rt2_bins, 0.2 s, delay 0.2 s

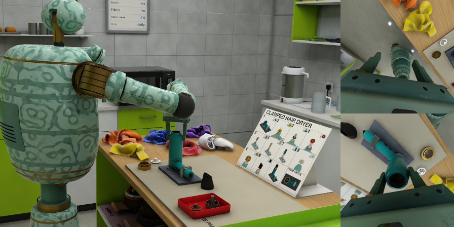R 500 -152 166, -1 0 -100, -58 81 0, 60. L 376 270 287, -1 0 -100, 26 -96 0, 86. Base. Camera -750 -1437 647, 67 71 -21, 73 -68 3

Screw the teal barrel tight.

0 128 128 129 128 128 136 89 128 128 128 128 128 128 57 128 128 128
